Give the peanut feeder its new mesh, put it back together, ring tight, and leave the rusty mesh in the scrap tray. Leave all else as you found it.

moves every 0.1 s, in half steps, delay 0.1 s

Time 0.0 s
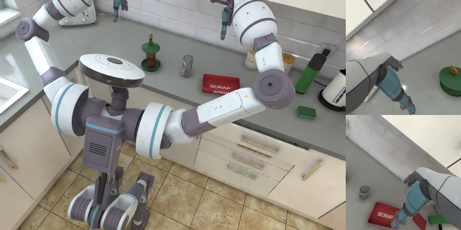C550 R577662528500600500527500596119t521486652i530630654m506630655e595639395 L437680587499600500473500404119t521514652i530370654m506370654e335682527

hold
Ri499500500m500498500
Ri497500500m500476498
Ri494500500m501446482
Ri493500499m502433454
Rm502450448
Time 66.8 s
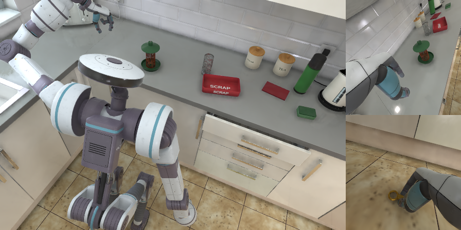C550 R547985421469594515546500589003t524540652i525572654m509556579e528828374 L412703583500600500413500451024t521472654i522411655m509446593e311703511

hold
Re505508537
hold
Re512506537
hold
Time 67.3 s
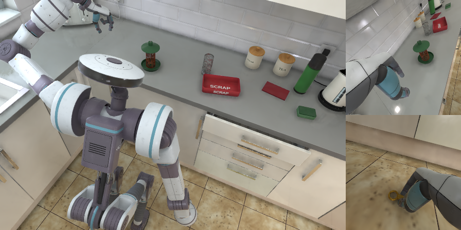C550 R547985421469594515546501589003t524540652i525572654m509556579e529827374 L412703583500600500413500451024t521472654i522411655m509446593e311703511

Re513506539
hold
Re510508541
R491514501
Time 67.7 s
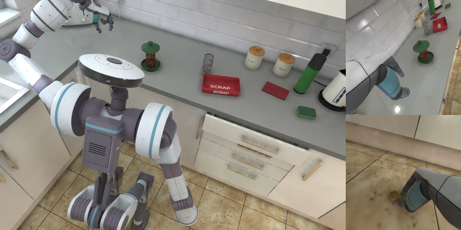C550 R547985421470594515546501589003t524540653i525572654m509556579e533827375 L412703583500600500413500451024t521472654i522411655m509446593e311703511

Re505510544
hold
R491514501e500510545
Re497510543
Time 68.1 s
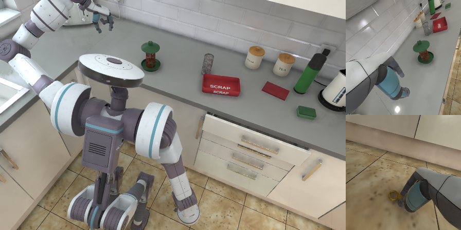C550 R547985421470594515546500589003t524540652i525572655m509556579e537826376 L412703583500600500413500451024t521472654i522411655m509446593e311703511

hold
Re490512540
hold
Re492512543
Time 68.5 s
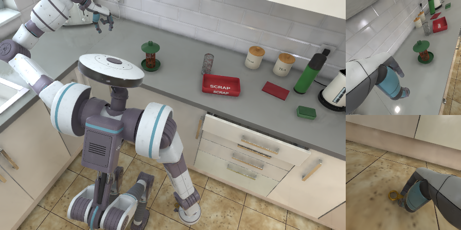C550 R548985421470594515546500589003t524540653i525572655m509556579e540825378 L412703583500600500413500451024t521472654i522411655m509446593e311703511

hold
Re487514542
hold
R490514499e482514542
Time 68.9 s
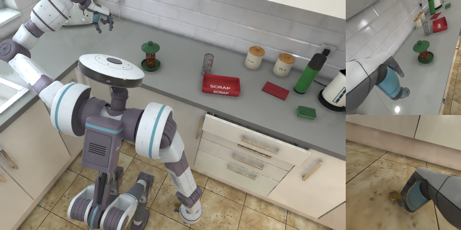C550 R548985421470594515546500589003t524540653i525572655m509556579e544825381 L412703583500600500413500451024t521472654i522411655m509446593e311703511

R488514500500500500500e479514542
R490514499t499511497i501488496e479514537
R489508498t499504499i500495499e493506514
R489498498t500499500i500501500e511496495
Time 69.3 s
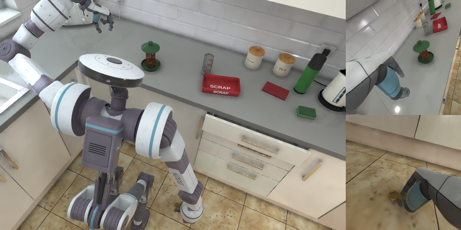C550 R548985421470594515546500589003t524540653i525572655m509556579e546824385 L412703583500600500413500451024t521472654i522411655m509446593e311703511

R487496499500500496500
R488494500496500491500
R487492501490498480500t501500500i500501500
R489490502485498474500t501498500i500502500
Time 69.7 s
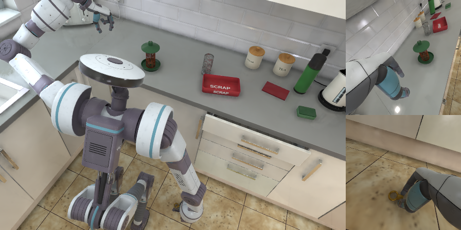C550 R546984421474596514546500589006t524539653i525574655m509556579e550822382 L413703583500600500413500451024t521472654i522411655m509446593e311703511

R487488506485498469500t500493500i499509500m500499503
R488488508484498468500t498491500i498510500m500498508
R490490507484496465500t498494500m500498509e468500454
R490494507483496463500t498498500m500499509e460508471
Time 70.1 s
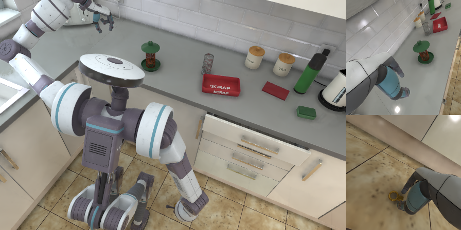C550 R545982422495600502545500589017t523532653i524583655m509554584e550819370 L413703583500600500413500451024t521472654i522411655m509446593e311703511

R489500505482498461500i499501500m500500506
R491502504481500463500m500500503
R491502504481500463500m500501502
R493502504481498463500
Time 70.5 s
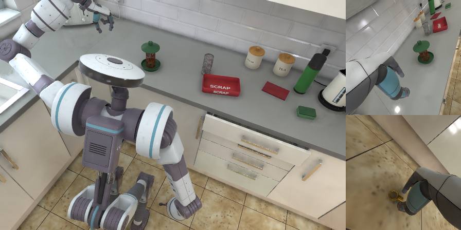C550 R544982422520597490545500590018t522531653i523585655m509554591e541821366 L413703583500600500413500451024t521472654i522411655m509446593e311703511

R491504504482498461500
R492504505481498460500m500500501
R492504505482500461500
R493504504482500464500
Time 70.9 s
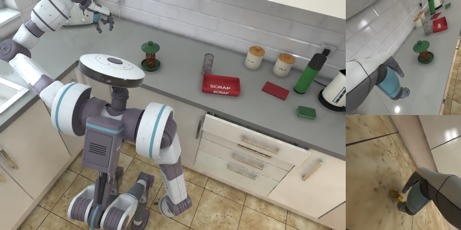C550 R544982422544587478544500590018t522531653i523585655m509554592e529826370 L413703583500600500413500451024t521472654i522411655m509446593e311703511

R495504503485500469500
R496504505490500478500
R499502503494498487500
R499500503
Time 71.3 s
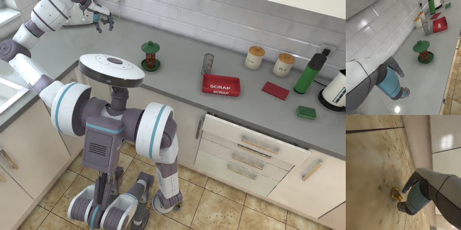C550 R544982422559575471544500590018t522531653i523585655m509554593e517831380 L413703583500600500413500451024t521472654i522411655m509446593e311703511

hold
hold
hold
R498502501502502499500t500499500i500499500
R497506502503504498500t500501500
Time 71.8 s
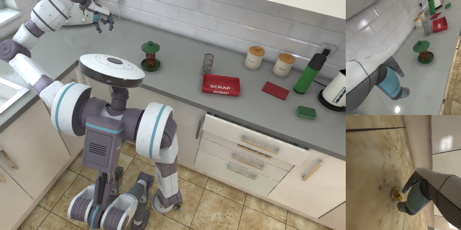C550 R543982422560574471544500590018t522531653i523585655m509554593e516831382 L413703583500600500413500451024t521472654i522411655m509446593e311703511

R495508503503504498500
R497508502503504498500i500498500
Rt499504500i500495500
R497502499i500494500
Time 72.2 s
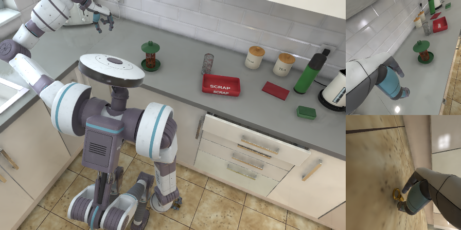C550 R542984423560574471546497589017t522532653i523583655m509554593e513832386 L413703583500600500413500451024t521472654i522411655m509446593e311703511

Ri501494500
Rt500503500i501494500
Rt500503500i501494500
Rt500503500i500494500
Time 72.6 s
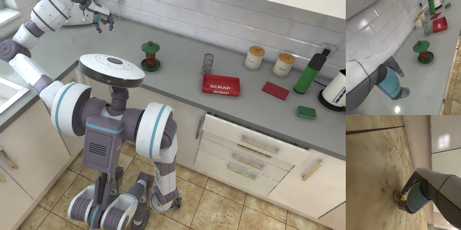C550 R542984422560574471546497589009t521536653i524576655m509554593e512833386 L413703583500600500413500451024t521472654i522411655m509446593e311703511

Rt500503500i500494500
Rt500504500i501494500
Rt500499500i500498499
Rt500499500i500500499
